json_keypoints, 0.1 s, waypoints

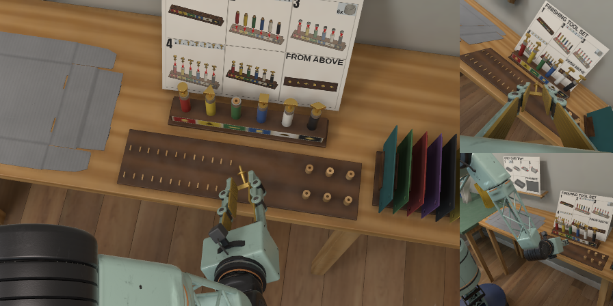R 565 -571 111, 80 23 -55, 48 -80 37, 35. Base. Camera 216 -661 1278, 33 11 -94, 31 -95 0
{"arm": {"points": [468.6, -597.9, 177.3, 551.8, -548.9, 100.9, 577.9, -592.5, 121.0]}, "base": [0.0, 0.0, 0.000]}

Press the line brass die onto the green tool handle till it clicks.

{"arm": {"points": [473.4, -600.0, 200.9, 554.7, -555.4, 121.4, 581.0, -584.2, 145.2]}, "base": [0.1, -0.7, 0.000]}
